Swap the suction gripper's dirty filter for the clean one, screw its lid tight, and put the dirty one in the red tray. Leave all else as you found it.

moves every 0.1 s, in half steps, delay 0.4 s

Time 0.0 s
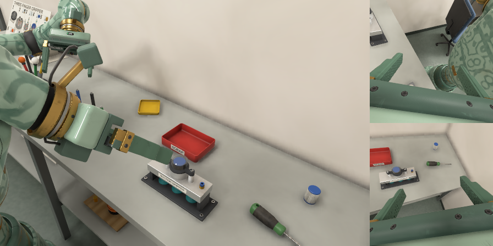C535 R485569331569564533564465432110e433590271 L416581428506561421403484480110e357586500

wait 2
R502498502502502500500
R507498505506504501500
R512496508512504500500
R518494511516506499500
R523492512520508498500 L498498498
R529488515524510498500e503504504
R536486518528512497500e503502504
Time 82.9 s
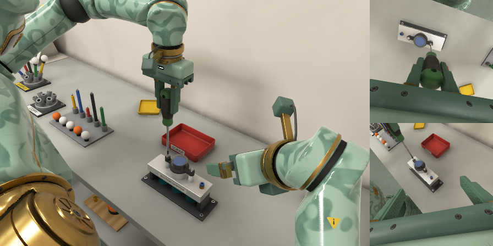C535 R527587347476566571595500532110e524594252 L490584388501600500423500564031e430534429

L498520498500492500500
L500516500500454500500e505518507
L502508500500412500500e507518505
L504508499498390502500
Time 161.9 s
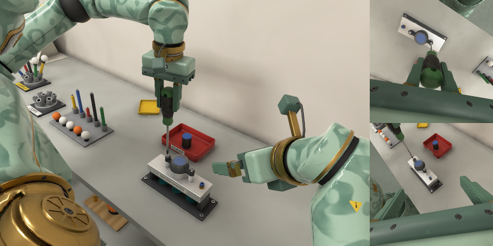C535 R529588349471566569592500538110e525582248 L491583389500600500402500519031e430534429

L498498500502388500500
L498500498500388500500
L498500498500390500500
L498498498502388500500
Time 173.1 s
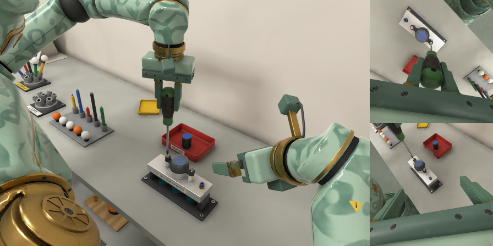C535 R529588349471566569592500538110e525582248 L491584389500600500400500499031e430534430

L497498496502388500500e505512503
L499498496500388500500
L500500498500390500500
L500500498500390500500
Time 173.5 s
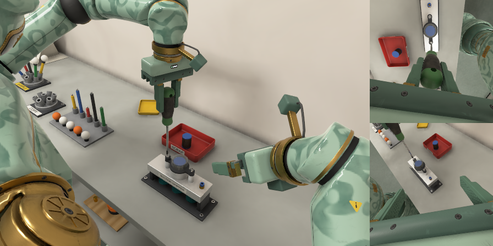C535 R529588349471566569592500538110e525582248 L490584389500600500434500425031e430536430

L499498496500388500500
L500498498502388500500
L502500498502388500500
L502500498500390500500e509518503
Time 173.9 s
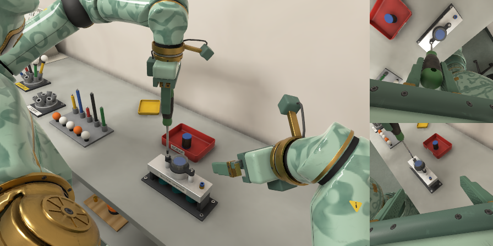C535 R529588349471566569592500538110e525582248 L490584389500600500522500402031e431538431

L502498498500388500500
L502498500500390500500
L502500500500390500500
L502500500500388500500
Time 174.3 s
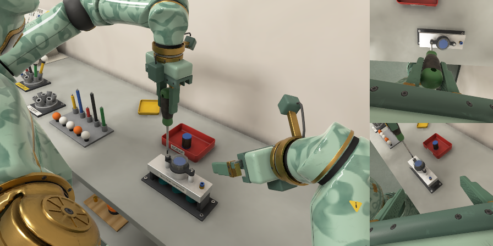C535 R529588349471566569592500538110e525582248 L491584388500600500587500451031e433541431

L500500502502388500500
Re500500498 L500498502500396500500e509522503
L500498500500434500500
L498500500500476500500
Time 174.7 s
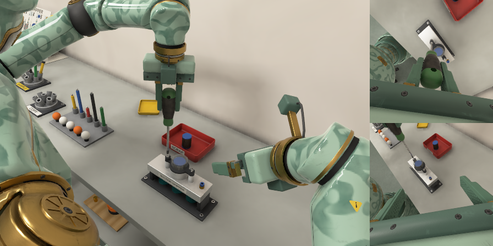C535 R529588349471566569592500538110e525582248 L491584388500600500598500521031e434544431

hold
hold
L500508498
L500518498500508500500
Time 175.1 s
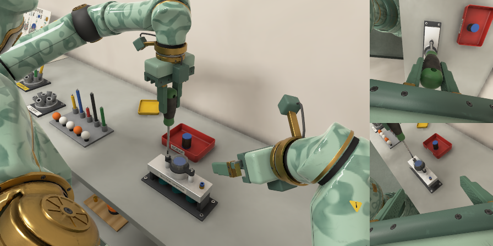C535 R529588349471566569592500538110e525582248 L492584389500600500568500573031e435547432

L498514498500546500500
L496506499500588500500
L496506499500608500500
L498506498500612502500
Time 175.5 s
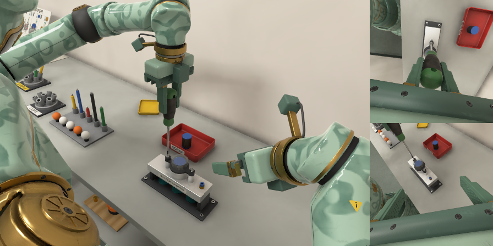C535 R529588349471566569592500538110e525582248 L492585388500600500568500573031e435548432

L496506499500614502500
L496506499500614502500
L494506499500614500500
L496506501500614502500
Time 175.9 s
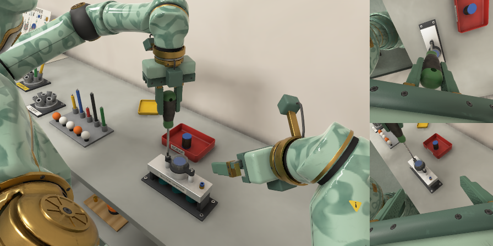C535 R529588349471566569592500538110e525582248 L491585388500600499600500508032e434545432

L496506501500614502500
L496506501500612502500
L496506503500612500500e496498503
L496506503500614502500
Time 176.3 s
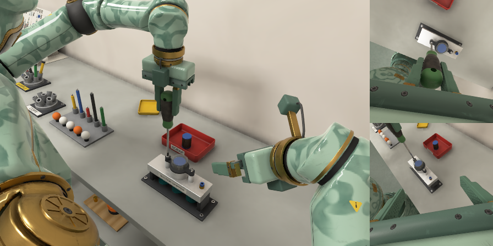C535 R529588349471566569592500538110e525582248 L490585388501600500579499439031e432541431

L498506502500614502500
L498506502500614502500
L498506502498612502500
L498506502498612502500
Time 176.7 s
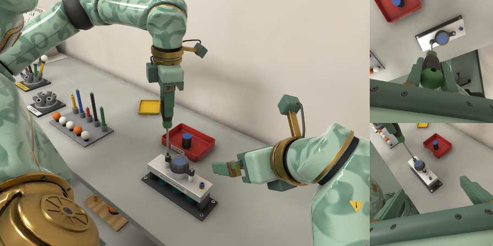C535 R529588349471566569592500538110e525582248 L490585389500600500497500400031e431539431

L498506500498614502500
L500506500500614502500
L500506498500614502500
L500506498498612502500
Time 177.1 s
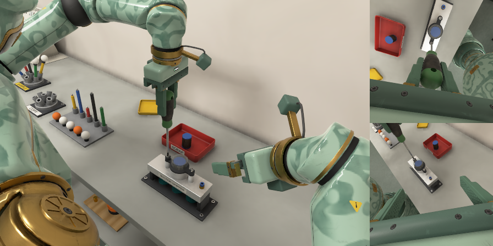C535 R529588349471566569592500538110e525582248 L490585389501600500424501435031e430536431

L500506498498612502500
L500506498499608504500
L500502498499580504500
L498498498498542502500
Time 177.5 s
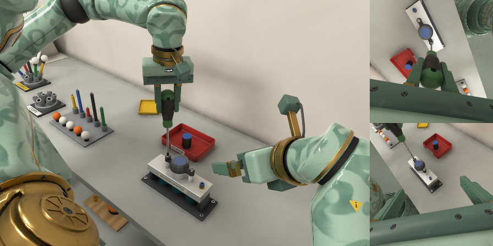C535 R529588349471566569592500538110e525582248 L491585389501600501401501513031e429534430

L496492499498508502500
L496486499498480502500
L496488499500440502500
L498496500502406500500e501508504
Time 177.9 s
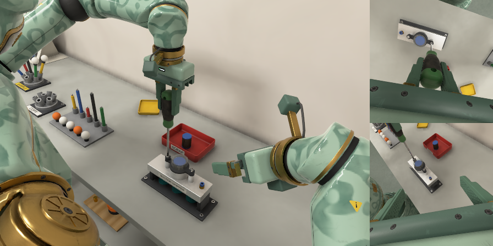C535 R529588349471566569592500538110e525582248 L491585389501600500423500564031e429533429

L498498500500392500500
L496500501500390500500
L496498499500388498500
L495498497500390498500
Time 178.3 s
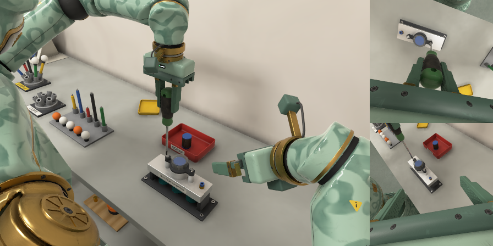C535 R529588349471566569592500538110e525582248 L491584389500600500408500539031e430533429

L498498498500388500500
L498500498500388500500
L500500498500390500500
L499498496500390500500
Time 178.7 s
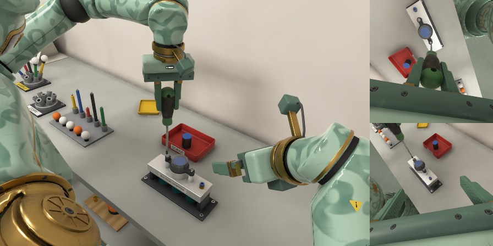C535 R529588349471566569592500538110e525582248 L490584389500600500414500450031e429535430

L499498496500388500500e507514503
L500500498502388500500
L500500498502390500500
L501498496500390500500
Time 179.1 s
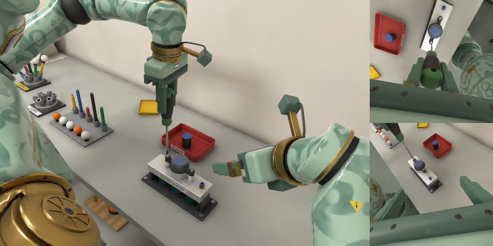C535 R529588349471566569592500538110e525582248 L490584389500600500480500402031e430536430

L502498498500388500500
L502500498500386500500
L502500500500390500500
L502500500500390500500e509520503
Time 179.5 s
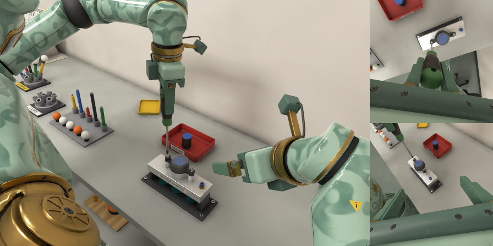C535 R529588349471566569592500538110e525582248 L490584388500600500550500414031e432539431

L502500500500390500500
L502498500500388500500
L502498502500390500500
L500498502500398500500
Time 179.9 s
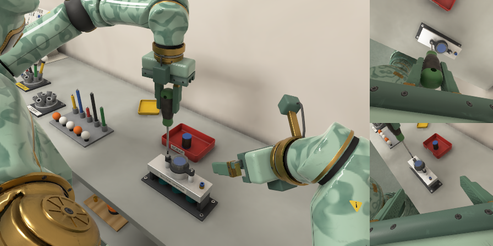C535 R529588349471566569592500538110e525582248 L491584388500600500598500480031e433542431

L500500500500434500500
hold
L498498500500496500500
L498498500
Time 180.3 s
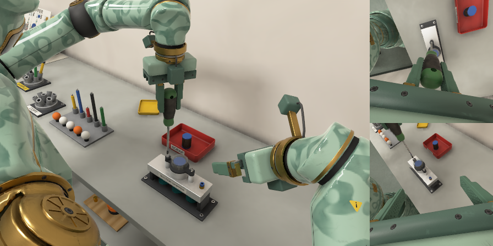C535 R529588349471566569592500538110e525582248 L492584388500600500581500558031e434545431

hold
L500500500
L500510498
L500518498500508500500
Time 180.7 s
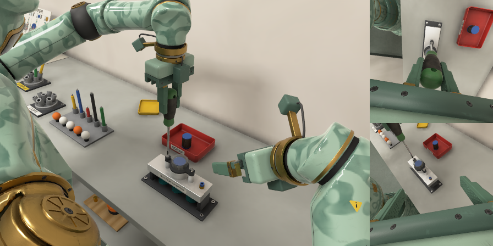C535 R529588349471566569592500538110e525582248 L491584388500600499568501574031e435546431

L498514498500546500500
L496506499500588500500
L496508499500608500500
L496508499500612502500
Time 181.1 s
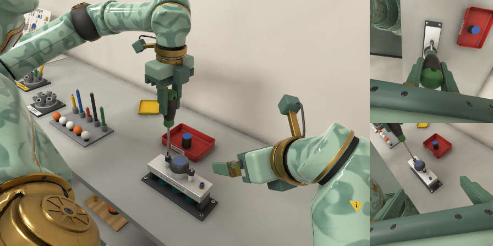C535 R529588349471566569592500538110e525582248 L492585388500600500569500572032e435547432

L496508499502612502500
L496508501502614502500e494492501
Re500506502 L494508501500614502500e496496501
L494508503500614500500
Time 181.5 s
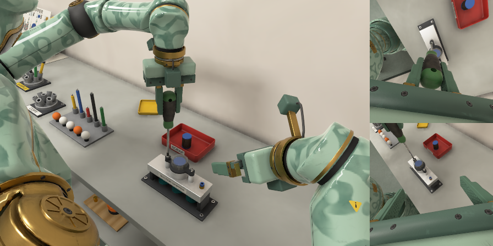C535 R529588349471566569592500538110e525582248 L491586388500600499600500508032e433543432

L496508503500614500500
L496508503500612502500
L498508502500614502500
L498508502500612502500
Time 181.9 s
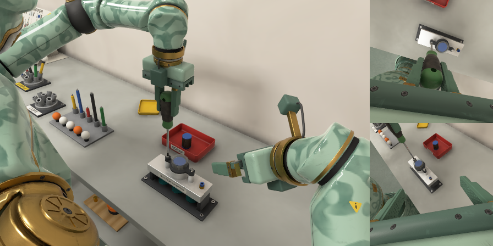C535 R529588349471566569592500538110e525583248 L490586388501600500572499431031e432541432

L498508502500612500500
L498508502500614500500
L498508502500614502500
L500508502498612502500
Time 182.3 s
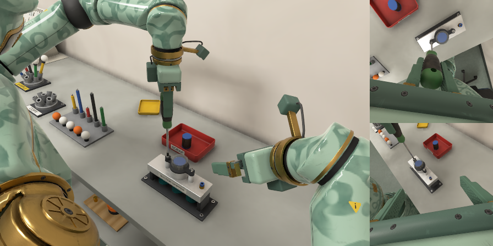C535 R529588349471566569592500538110e525583248 L490586389500600500498500400031e431538431

L500508502498612502500
L500508500498614502500
L500508498498614502500
L500508498498612502500
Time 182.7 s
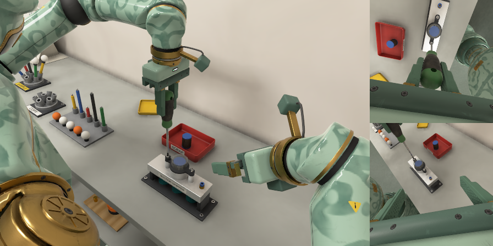C535 R529588349471566569592500538110e525583248 L490586389501600501424501435031e430535431

L500508498498614502500
L500508498498606502500
L500504498498578502500
L498500498499544504500
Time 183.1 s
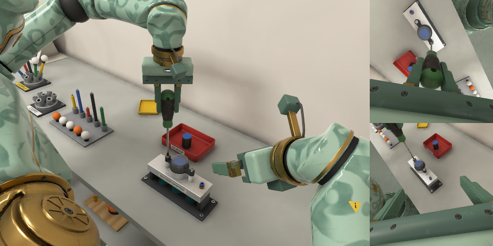C535 R529588349471566569592500538110e525583248 L491586390501600501401501513032e429534430

L498492498498508502500
L496486499500478502500
L496488499500440502500
L496496499500406500500e503508504
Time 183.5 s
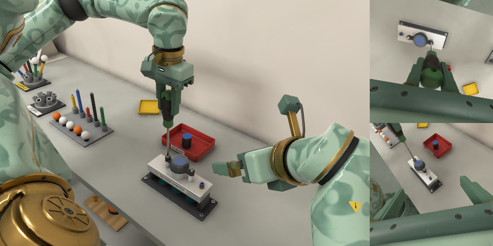C535 R529588349471566569592500538110e525583248 L491586389501600500424501565031e429533429

L498500500500392500500
L496500501500390500500
L496498499500390498500
L496498499500390498500
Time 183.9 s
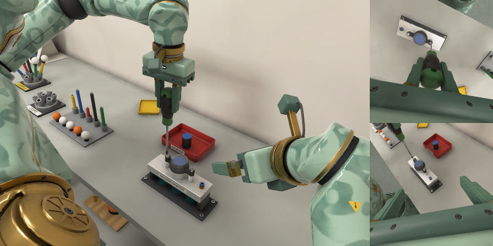C535 R529588349471566569592500538110e525583248 L491584389500600500402500519031e429533429

L498498498500390500500
L498500498500390500500
L499500496500390500500
L499498496500388500500
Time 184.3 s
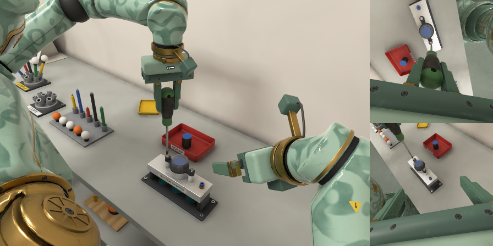C535 R529588349471566569592500538110e525583248 L490584389500600500414500449031e429534430

L499498496500388500500e509516503
L499500496500388500500
L500500498500388500500
L502498498502390500500
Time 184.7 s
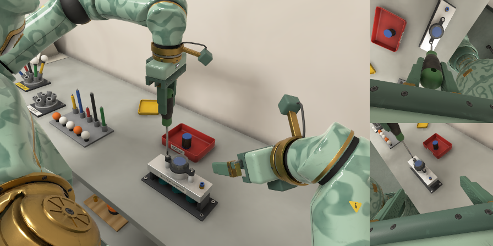C535 R529588349471566569592500538110e525583248 L490584389500600500490500400031e430536430

L502498498502390500500
L502500498500388500500
L502500498500388500500
L502498500500388500500
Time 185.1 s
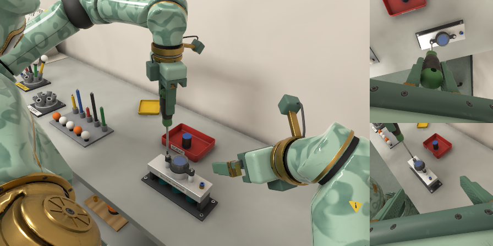C535 R529588349471566569592500538110e525583248 L490584388500600500559500419031e431538431

L502498500500388500500
L502500502500390500500
L502500502500388500500e509520503
L502498502500396500500
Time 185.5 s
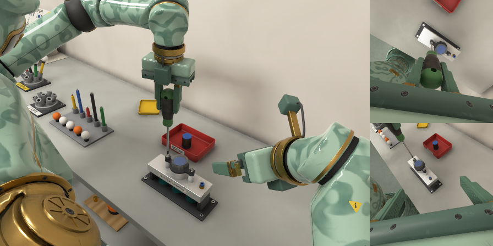C535 R529588349471566569592500538110e525583248 L491584388500600500600500491031e433541431

L500498500500434500500
hold
hold
L498500500500500500500
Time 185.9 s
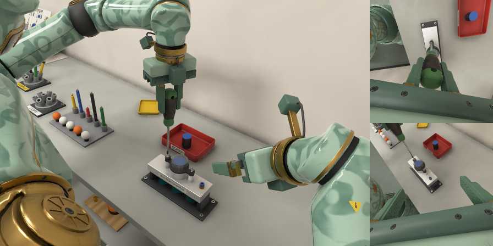C535 R529588349471566569592500538110e525582248 L492584388500600500571500571031e434544431

hold
L500500500
L500508498
L500516498500506500500
L498512498500546500500
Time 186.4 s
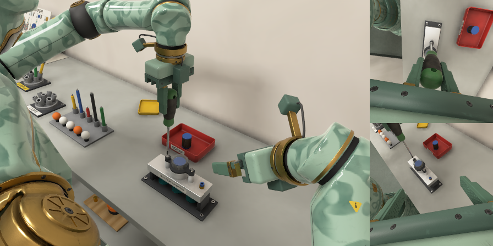C535 R529588349471566569592500538110e525583248 L492584389500600500568500573031e434545431

L498506498500588500500
L496506499500608500500
L496506499500612500500
L496506499500612502500
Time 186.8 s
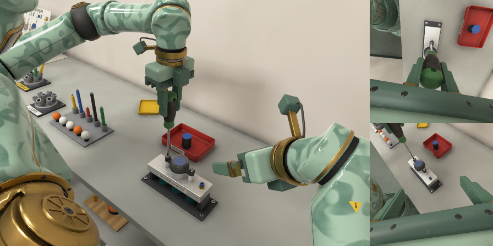C535 R529588349471566569592500538110e525583248 L492586388500600500577500563032e434545432

L496506499500614502500
L494506499500614500500
L494506501500612500500
L494506501500612502500
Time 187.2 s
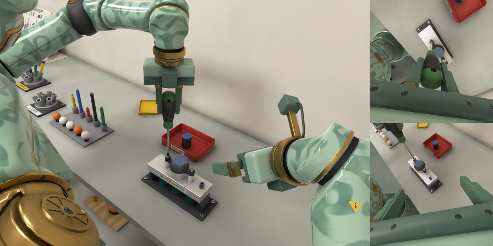C535 R529588349471566569592500538110e525583248 L491586388500600500599500487031e433542431

L496506503500612502500e496500503
L496506503500614502500
L496506503500614502500
L496506503500614502500
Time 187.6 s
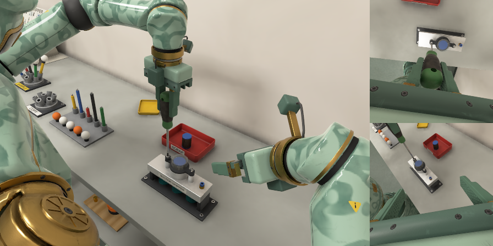C535 R529588349471566569592500538110e525583248 L490586388501600500557500418031e431539431

L496506503500612502500
L499506504500612502500
L499506504498612502500
L498508502500612502500
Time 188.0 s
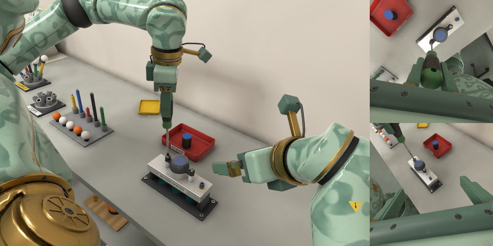C535 R529588349471566569592500538110e525583248 L490586389501600501477501403031e430537431

L498508500500612502500
L500508500500614502500
L500508500501614504500
L500508500501614504500
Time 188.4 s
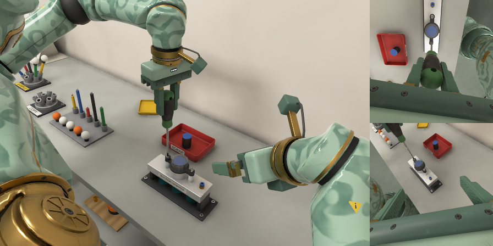C535 R529588349471566569592500538110e525583248 L490586390501600500413501451031e429535431

L500508498501612504500
L500508498501612504500
L500508498501612504500
L498508498499612504500
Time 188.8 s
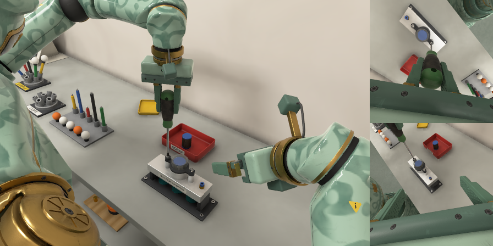C535 R529588349471566569592500538110e525583248 L491586390501600500405501533031e429534430

L497506496498604502500
L497504496500566502500
L498498498500526502500
L498492498
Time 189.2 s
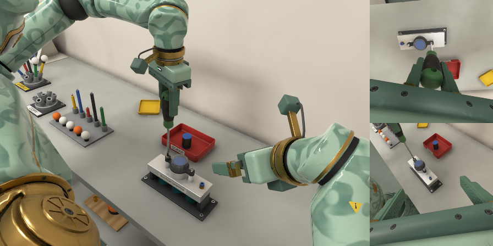C535 R529588349471566569592500538110e525583248 L491586389501600500470501595032e429533429

L496486501
L496490501500500502500
L498496498
hold
